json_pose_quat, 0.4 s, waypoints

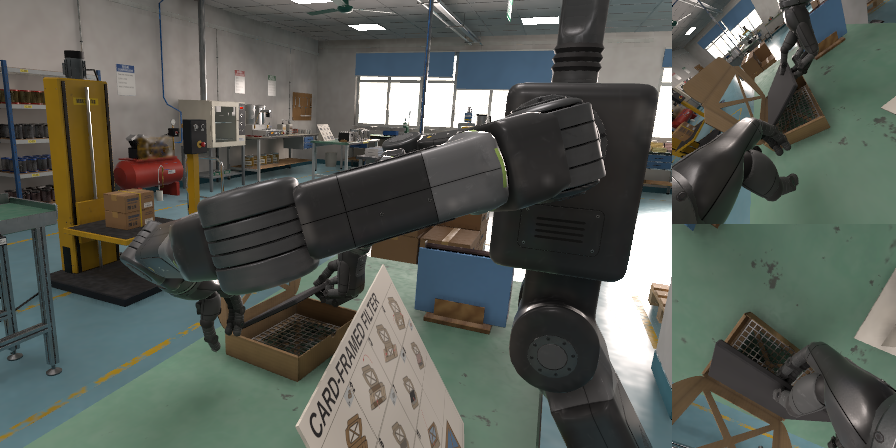R 408 -35 142, 85 -10 -51, -51 5 -86, 4, tips 15 35 124, 23 54 126, 6 54 125, -10 43 56, -22 42 51. L 486 188 115, -6 -11 -99, -6 99 -11, 35, tips 15 -22 124, 24 -72 126, 6 -72 125, -10 -40 66, -21 -39 59. Base. Camera 8 803 502, 40 -89 -23, -91 -41 4
{"right": {"position": [0.408, -0.035, 0.142], "rotation": [0.326, -0.580, 0.649, -0.370], "gripper": 0.004, "thumb": [0.015, 0.035, 0.124], "index": [0.023, 0.054, 0.126], "middle": [0.006, 0.054, 0.125], "ring": [-0.010, 0.043, 0.056], "little": [-0.022, 0.042, 0.051]}, "left": {"position": [0.486, 0.188, 0.115], "rotation": [0.033, 0.026, -0.998, 0.056], "gripper": 0.035, "thumb": [0.015, -0.022, 0.124], "index": [0.024, -0.072, 0.126], "middle": [0.006, -0.072, 0.125], "ring": [-0.010, -0.040, 0.066], "little": [-0.021, -0.039, 0.059]}, "base": [0.000, 0.000, 0.000]}

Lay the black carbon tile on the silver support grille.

{"right": {"position": [0.411, -0.035, 0.120], "rotation": [0.324, -0.581, 0.649, -0.369], "gripper": 0.000, "thumb": [0.020, 0.072, 0.104], "index": [0.019, 0.032, 0.115], "middle": [0.005, 0.037, 0.114], "ring": [-0.011, 0.042, 0.056], "little": [-0.021, 0.042, 0.051]}, "left": {"thumb": [0.015, -0.021, 0.124]}, "base": [0.000, -0.001, 0.000]}
